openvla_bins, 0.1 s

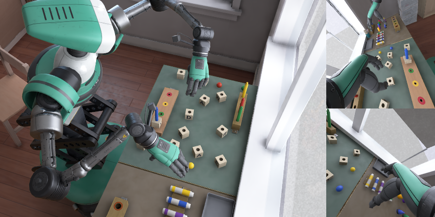R 18 185 1113, -1 63 77, 95 24 -19, 96, tips 15 -12 123, 21 106 124, 4 106 125, -13 107 122, -28 104 102. L 106 -86 1329, -18 62 76, -1 -78 63, 46, tips 15 -17 125, 24 -77 125, 7 -78 125, -10 -41 66, -22 -39 60. Base. Camera 1157, 1 -63 -78

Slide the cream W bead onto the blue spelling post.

128 128 128 128 128 128 255 128 128 128 128 128 128 128 128 128 128 128 128 128 128 128 143 121 134 129 104 95 122 128 128 128 128 128 128 128 128 128 128 128 128 128 128 128 128 128 128
